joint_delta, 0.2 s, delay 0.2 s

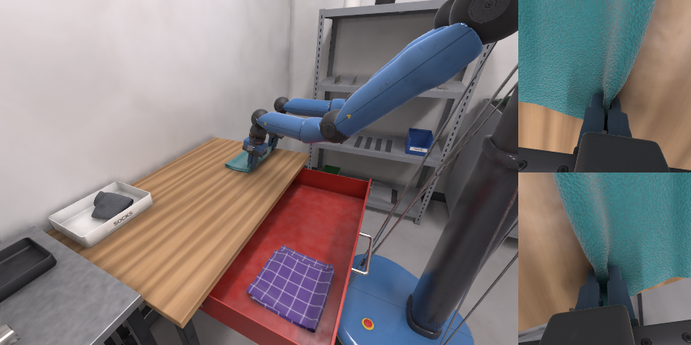R joints -6 35 57 -1 -77 -86, 691 -156 869, 25 1 -97, 97 4 25, 12. L joints -16 38 52 -4 -76 -71, 682 58 869, 24 1 -97, -97 -4 -24, 8. Torso joints 726. Base. Camera 192 825 1361, 44 -74 -50, -87 -49 -4

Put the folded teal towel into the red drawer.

R444382707486401558494 L525353758510383462498 B500500500
